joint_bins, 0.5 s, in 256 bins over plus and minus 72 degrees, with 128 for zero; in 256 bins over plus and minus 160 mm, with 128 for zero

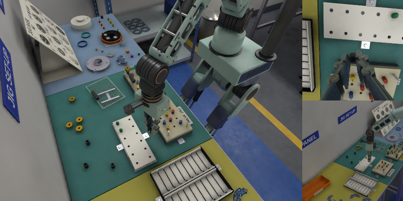R joints -24 36 -6 97 4 47 -2, 519 172 108, 0 0 -100, 30 -95 0, 14. Torso joints 353. Base. Camera 724 527 756, -32 -56 -77, -87 49 0

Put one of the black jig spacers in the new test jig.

121 118 130 146 126 120 133 0 128 128 128 128
